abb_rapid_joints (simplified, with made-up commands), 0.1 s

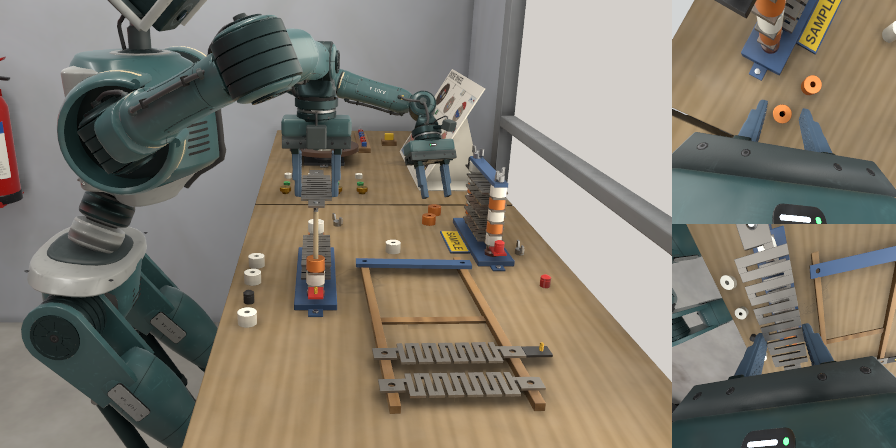R joints 121 39 -103 125 -66 83 -9, 334 -118 175, 0 0 -100, 100 0 0, 50. L joints 94 42 -109 59 -50 64 -70, 608 267 53, 13 -49 -86, -97 -26 0, 46. Torso joints 312. Base. Camera 338 -1173 490, 3 94 -34, 100 -2 1
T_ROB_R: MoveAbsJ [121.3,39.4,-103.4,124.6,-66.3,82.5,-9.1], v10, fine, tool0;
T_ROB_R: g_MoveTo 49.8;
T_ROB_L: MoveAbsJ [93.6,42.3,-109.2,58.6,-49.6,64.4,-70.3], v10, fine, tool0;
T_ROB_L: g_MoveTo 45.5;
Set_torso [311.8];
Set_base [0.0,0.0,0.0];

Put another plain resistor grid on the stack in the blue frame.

T_ROB_R: MoveAbsJ [121.1,39.3,-105.0,125.3,-67.5,80.9,-8.9], v80, fine, tool0;
T_ROB_R: g_MoveTo 39.8;
T_ROB_L: MoveAbsJ [93.7,42.3,-109.2,58.6,-49.6,64.4,-70.2], v10, fine, tool0;
Set_base [-0.2,0.0,0.0];
